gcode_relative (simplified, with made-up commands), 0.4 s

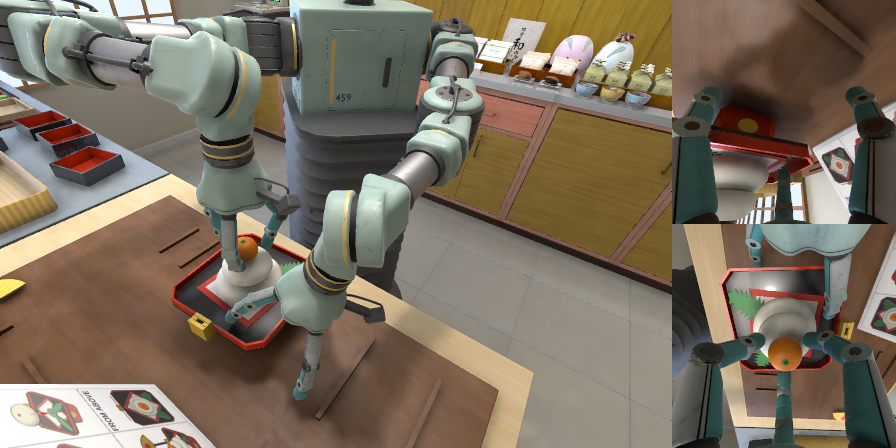R 442 -273 166, 0 0 -100, 28 -96 0, 50, tips 0 -33 146, 29 17 147, -28 17 147. L 540 -227 70, -12 -35 -93, 97 15 -18, 142, tips 0 82 147, 71 -41 147, -71 -41 147. Base. Camera 825 -236 515, -75 20 -63, 22 97 5

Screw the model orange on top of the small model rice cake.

T1 G91 G1 X0.6 Y-0.8 Z-0.3 A0.0 B0.0 C0.0 S23.2
T1 M100 (thumb) 0.0 4.8 0.0
T1 M100 (index) -3.1 -2.2 0.0
T1 M100 (middle) 4.4 -2.6 0.0
T2 G91 G1 X-0.8 Y-0.4 Z-1.7
